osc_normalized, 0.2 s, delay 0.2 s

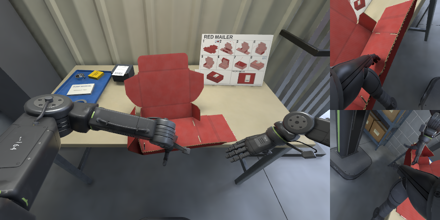R 358 -329 826, 1 -11 -99, -11 99 -11, 81, tips 12 -31 89, 22 119 84, 4 126 89, -15 122 82, -26 104 71. L 387 -20 807, -27 10 -96, -90 32 29, 81, tips 13 31 89, 18 -110 90, 3 -111 91, -10 -111 87, -25 -104 72. Base. Head 0 47. Camera 133 -3 1337, 68 0 -73, 0 -100 0

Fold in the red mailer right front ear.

[-0.003, 0.002, 0.002, 0.000, 0.000, 0.000, -1.00, 0.000, 0.000, 0.000, 0.000, 0.000, 0.000, 0.000, 0.000, 0.000, 0.000, 0.000, 0.000, 0.000, 0.000, 0.000, 0.026, 0.064, -0.015, -0.002, 0.001, -0.228, -1.00, 0.000, 0.000, 0.000, 0.000, 0.000, 0.000, 0.000, 0.000, 0.000, 0.000, 0.000, 0.000, 0.000, 0.000, 0.000, 0.000, 0.000, 0.000, 0.000, 0.000]
